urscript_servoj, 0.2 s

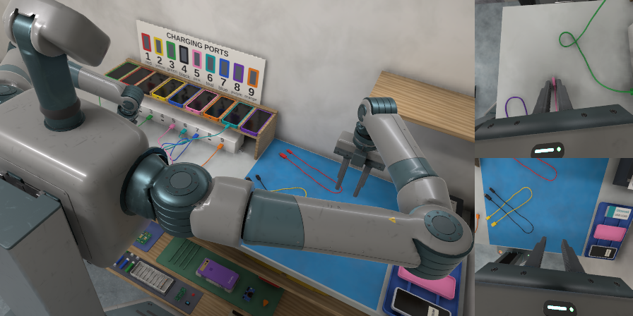R joints 96 77 -92 111 93 -94 34, 499 -489 1098, 0 0 -100, -1 -100 0, 40. L joints 75 51 -105 112 63 -92 165, 496 382 868, -5 40 -92, 99 13 0, 15. Torso joints 808. Base. Camera -280 -501 1839, 66 31 -68, 47 -88 6
servoj([1.6764, 1.3407, -1.5984, 1.9359, 1.6161, -1.6332, 0.6021]) # right
rq_move(176) # right
servoj([1.3028, 0.8868, -1.8377, 1.9543, 1.0971, -1.6033, 2.8750]) # left
rq_move(225) # left
set_torso([0.808])
set_base([0.000, 0.000, 0.0000])

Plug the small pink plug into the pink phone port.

servoj([1.3016, 0.8847, -1.8377, 1.9522, 1.0974, -1.6038, 2.8752]) # left
rq_move(254) # left
set_base([0.000, 0.000, 0.0003])
